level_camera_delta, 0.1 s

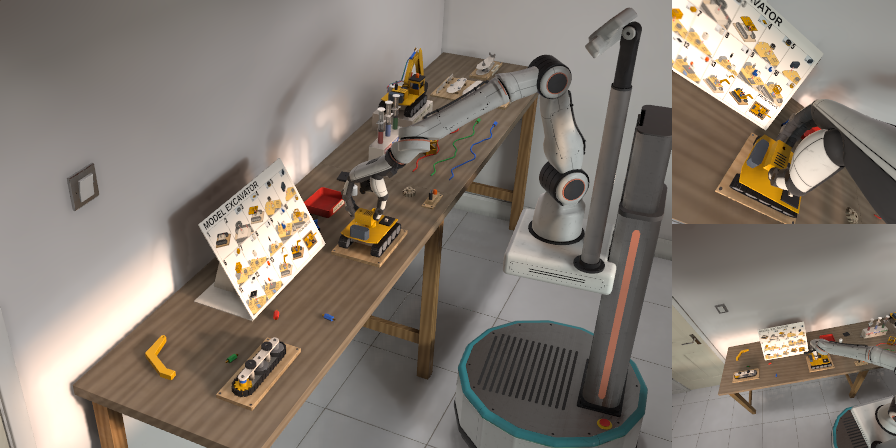R 85 1311 2183, 0 100 0, -88 0 47, 49, tips 21 31 176, 34 101 178, 9 102 178, -14 61 79, -31 60 72. Base. Camera 1447, 0 53 85, 100 0 0

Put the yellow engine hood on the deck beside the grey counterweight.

R499503502500501500485t502519496i499490498m500491498r500500500l501500500
